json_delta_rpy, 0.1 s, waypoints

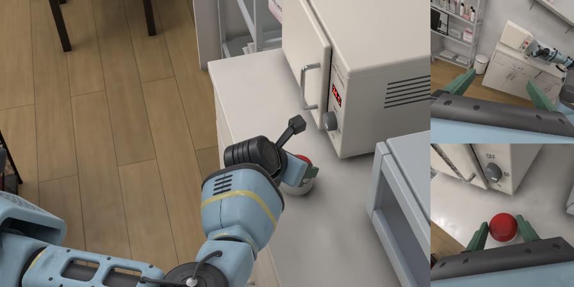R 592 -498 912, 70 -7 -71, -10 -100 0, 61. L 321 343 1123, 62 -71 -32, -69 -69 20, 110. Camera -187 -888 1910, 55 41 -73, 54 -84 -7

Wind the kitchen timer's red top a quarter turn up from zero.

{"right": {"position": {"x": -0.3, "y": 1.0, "z": -14.9}, "rotation": {"roll": 0.0, "pitch": 0.3, "yaw": -0.2}, "grip": 0.34}, "left": {"position": {"x": 0.4, "y": -0.1, "z": -0.2}}}
